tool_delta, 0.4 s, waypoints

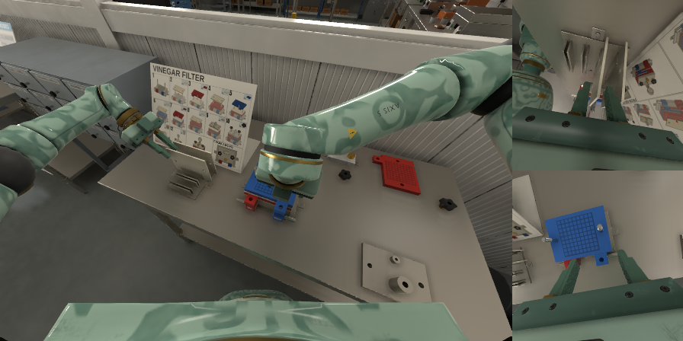R 71 349 219, 13 94 32, 93 0 -37, 66. L -283 405 396, 66 71 -26, 38 0 93, 26. Base. Head 0 52. Camera 511, 0 79 61, 100 0 0

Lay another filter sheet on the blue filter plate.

R537499465500501500500 L500500506500500500474 B500500501
